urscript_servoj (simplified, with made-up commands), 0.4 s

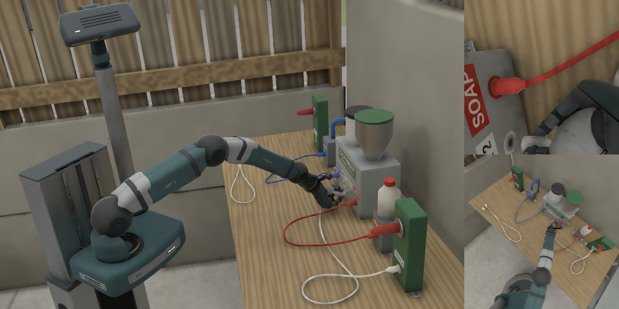R joints -66 67 60 11 167, 397 743 873, 27 94 -20, 9 -23 -97, 2, tips 15 35 124, 16 60 125, 7 45 63. Torso joints 624. Base. Camera 1046 -671 1780, -57 71 -42, 81 58 -11
servoj([-1.1544, 1.1680, 1.0447, 0.1985, 2.9223])
rq_move(249)
set_thumb([0.015, 0.035, 0.124])
set_index([0.016, 0.060, 0.125])
set_middle([0.007, 0.045, 0.063])
set_torso([0.624])
set_base([0.000, 0.000, 0.0000])

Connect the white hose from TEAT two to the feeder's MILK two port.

servoj([-1.1490, 1.1953, 0.9900, 0.2218, 2.9185])
rq_move(255)
set_thumb([0.020, 0.067, 0.109])
set_index([0.023, 0.028, 0.109])
set_base([0.000, 0.000, 0.0005])
